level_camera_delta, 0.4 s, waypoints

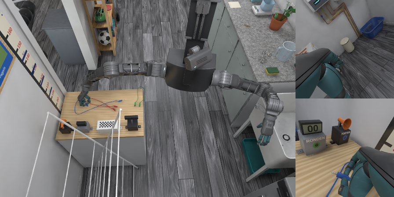R -550 1474 921, 20 94 -28, -82 0 -57, 0, tips 18 35 106, 19 55 107, 6 45 63, -10 43 56. L 672 1238 536, 0 100 0, 22 0 98, 96, tips 15 12 123, 21 -106 124, 4 -106 125, -13 -107 122. Base. Camera 1524, -2 83 55, 100 2 0

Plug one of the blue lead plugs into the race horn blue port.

R401501456502556501499t502513493i502488493m500500501r500499500 L500500500 B500500500
